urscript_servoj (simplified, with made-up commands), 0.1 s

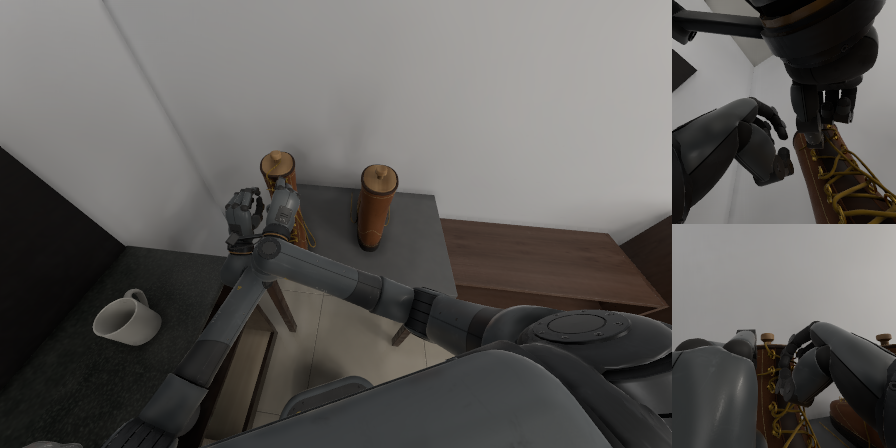R joints 26 11 -49 101 110 80 -71, 625 6 216, 94 0 -33, 27 -60 76, 0, tips 17 38 108, 24 51 109, 6 45 65, -13 42 58. L joints 10 16 -34 88 31 46 -6, 627 62 212, 87 -48 9, 1 -16 -99, 3, tips 17 -32 108, 25 -60 108, 6 -44 75, -13 -40 67. Torso joints 634. Base. Camera 125 -21 630, 62 -17 -76, -27 -96 0
right: servoj([0.4590, 0.1850, -0.8490, 1.7682, 1.9128, 1.3954, -1.2438])
right: rq_move(255)
right: set_thumb([0.017, 0.038, 0.108])
right: set_index([0.024, 0.051, 0.109])
right: set_middle([0.006, 0.045, 0.065])
right: set_ring([-0.013, 0.042, 0.058])
left: servoj([0.1787, 0.2845, -0.5857, 1.5331, 0.5497, 0.8011, -0.1051])
left: rq_move(248)
left: set_thumb([0.017, -0.032, 0.108])
left: set_index([0.025, -0.060, 0.108])
left: set_middle([0.006, -0.044, 0.075])
left: set_ring([-0.013, -0.040, 0.067])
set_torso([0.634])
set_base([0.000, 0.000, 0.0000])

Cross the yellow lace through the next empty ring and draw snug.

right: set_thumb([0.018, 0.043, 0.105])
right: set_index([0.024, 0.046, 0.106])
right: set_middle([0.006, 0.044, 0.065])
left: servoj([0.1858, 0.2891, -0.5900, 1.5320, 0.5514, 0.7943, -0.0949])
left: rq_move(251)
left: set_thumb([0.017, -0.034, 0.107])
left: set_index([0.025, -0.059, 0.108])
left: set_middle([0.006, -0.043, 0.074])
left: set_ring([-0.013, -0.040, 0.066])
set_base([0.000, 0.000, -0.0001])
